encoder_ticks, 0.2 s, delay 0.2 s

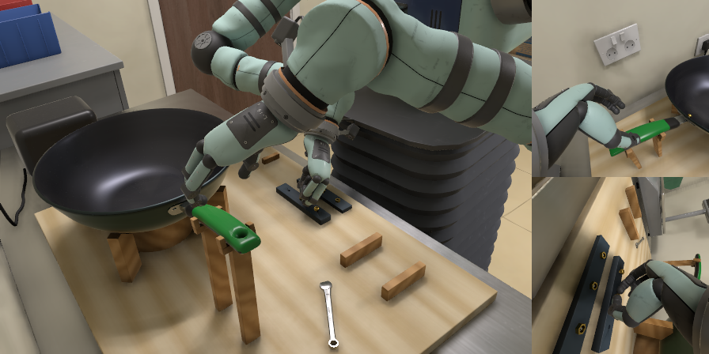R joints 57 31 -87 125 37 -102 77, 355 -14 881, 40 -29 -87, 59 81 0, 0, tips 15 30 90, 16 47 92, 6 36 55. L joints 65 45 -35 87 90 -82 70, 603 123 1113, -5 -45 -89, -99 10 0, 46, tips 12 -10 105, 18 -69 105, 3 -69 105. Torso joints 302. Base. Camera 831 484 1397, -52 -65 -56, -75 66 -7
2701,2406,1057,3468,2474,885,2923,0,15,30,90,16,47,92,6,36,55,2788,2565,1653,3039,3070,1116,2849,46,12,-10,105,18,-69,105,3,-69,105,302,0,0,2048

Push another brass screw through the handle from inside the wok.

2706,2409,1070,3482,2494,867,2923,0,15,32,89,16,44,90,6,37,55,2788,2565,1653,3040,3070,1116,2850,46,13,-9,105,18,-69,105,4,-68,105,302,0,0,2048
